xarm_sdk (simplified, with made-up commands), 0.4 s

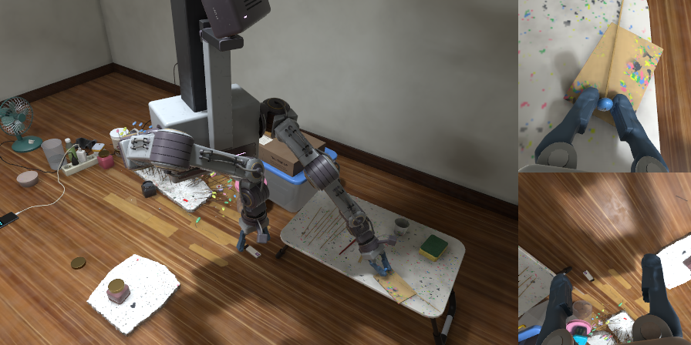R 312 -5 492, 0 0 -100, 0 -100 0, 72. L 470 413 286, 66 25 -71, 27 -96 -9, 13. Base. Camera 968 -385 1306, -69 41 -60, 50 87 2
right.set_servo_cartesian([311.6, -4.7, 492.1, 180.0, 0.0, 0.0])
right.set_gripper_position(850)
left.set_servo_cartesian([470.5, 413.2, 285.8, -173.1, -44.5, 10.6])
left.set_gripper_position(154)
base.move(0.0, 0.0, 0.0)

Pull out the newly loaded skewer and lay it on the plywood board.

right.set_servo_cartesian([311.5, -4.7, 492.3, 180.0, 0.0, 0.0])
left.set_servo_cartesian([470.3, 412.1, 285.9, -173.1, -44.5, 10.6])
left.set_gripper_position(626)
base.move(-0.2, 0.0, 0.0)
